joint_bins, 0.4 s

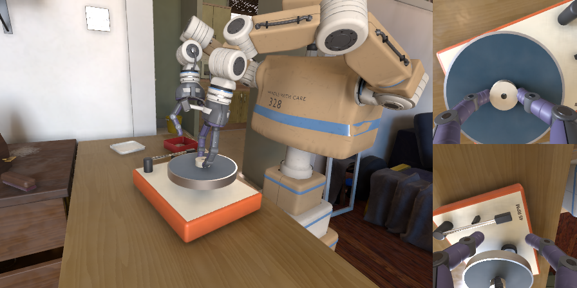R joints 123 18 -106 93 -68 27 6, 431 -112 152, 6 20 -98, -96 29 0, 55, tips 0 -36 146, 0 35 147. L joints 121 -5 -115 71 -66 25 -119, 490 50 128, 20 -6 -98, -29 -96 0, 28, tips 0 22 145, 0 -23 145. Torso joints 399. Base. Camera 794 511 356, -57 -76 -32, -81 58 5

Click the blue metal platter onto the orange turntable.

128 127 128 127 128 128 128 112 128 128 128 128 128 128 128 130 128 129 128 127 128 28 128 128 128 128 128 128 128 128 128 128
